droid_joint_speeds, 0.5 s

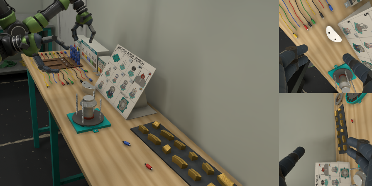R joints -64 -47 139 -107 -88 -111, 322 -258 394, 74 -57 -35, -47 -7 -88, 80, tips 0 -49 145, 12 48 146, -12 48 146. L joints 7 19 106 27 -96 143, 585 235 311, -4 3 -100, 77 -64 -5, 66, tips 0 42 145, 12 -41 146, -12 -41 146. Torso joints 835. Base. Camera 55 -1285 783, 47 77 -44, 87 -48 9

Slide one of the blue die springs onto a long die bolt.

[0.02, -0.02, 0.00, 0.00, 0.02, 0.02, 0.36, 0.000, 0.000, 0.000, 0.000, 0.000, 0.000, 0.000, 0.000, 0.000, -0.01, 0.00, 0.00, -0.01, 0.00, 0.01, 0.47, 0.000, 0.000, 0.000, 0.000, 0.000, 0.000, 0.000, 0.000, 0.000, 0.000, -0.004, 0.240, -0.005]
